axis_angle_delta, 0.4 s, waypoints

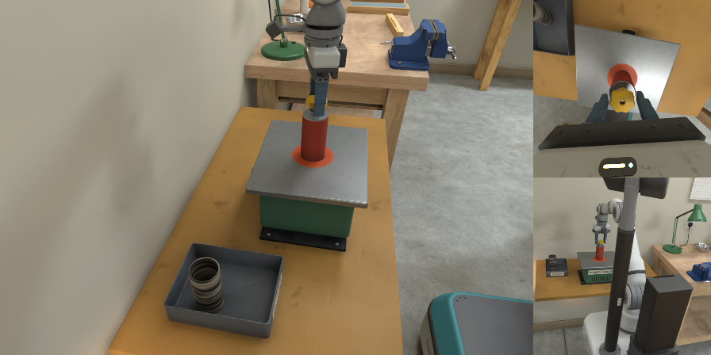R 700 0 278, 0 0 -100, 21 -98 0, 50. Camera 680 694 632, 14 -77 -62, -99 -17 -1

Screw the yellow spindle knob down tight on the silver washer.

position: 0.1 0.0 0.0; rotation: 0.00 0.00 1.00 44.2
